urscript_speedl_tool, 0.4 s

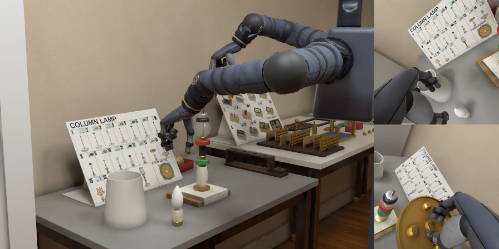R 124 161 1711, 0 100 0, -99 0 17, 19, tips 15 27 124, 24 61 126, 6 60 125, -10 42 56, -22 42 51. L -24 327 1363, 1 100 1, 82 0 -57, 50, tips 15 -15 124, 24 -79 126, 6 -79 125, -10 -41 66, -22 -39 60. Base. Camera 560, 0 19 98, 100 0 0

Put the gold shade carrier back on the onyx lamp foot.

speedl(in_tool([0.191, 0.082, -0.083, 0.00, 0.00, -0.36]), a=5) # right
rq_move(243) # right
set_thumb([0.000, 0.000, 0.000]) # right
set_index([0.000, 0.000, 0.000]) # right
set_middle([0.000, 0.000, 0.000]) # right
set_ring([0.000, 0.000, 0.000]) # right
set_little([0.000, 0.000, 0.000]) # right
speedl(in_tool([-0.022, 0.005, 0.168, 0.00, 0.00, -1.06]), a=5) # left
rq_move(123) # left
set_thumb([0.000, 0.000, 0.000]) # left
set_index([0.000, 0.000, 0.000]) # left
set_middle([0.000, 0.000, 0.000]) # left
set_ring([0.000, 0.000, 0.000]) # left
set_little([0.000, 0.000, 0.000]) # left
set_base([0.000, 0.000, 0.000])
